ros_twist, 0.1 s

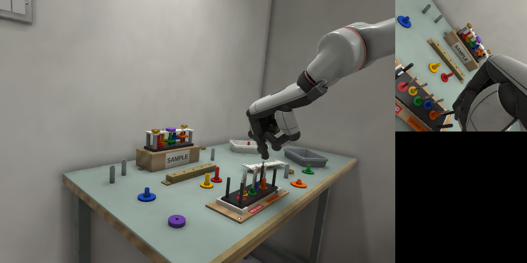R 488 235 919, 25 -16 -96, 73 68 7, 0, tips 31 63 114, 24 68 177, 8 62 106, -14 57 94, -32 55 85. Base. Camera -83 515 1065, 97 -16 -17, -15 -99 7

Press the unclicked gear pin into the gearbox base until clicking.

twist: {linear: {x: -0.084, y: 0.099, z: 0.013}, angular: {x: 0.26, y: 0.28, z: -0.08}}
gripper: {position: 0.000}
thumb: {thumb_x: 0.000, thumb_y: 0.000, thumb_z: 0.000}
index: {index_x: 0.000, index_y: 0.000, index_z: 0.000}
middle: {middle_x: 0.000, middle_y: 0.000, middle_z: 0.000}
ring: {ring_x: 0.000, ring_y: 0.000, ring_z: 0.000}
little: {little_x: 0.000, little_y: 0.000, little_z: 0.000}
cmd_vel: {linear: {x: 0.000, y: 0.000}, angular: {z: 0.00}}
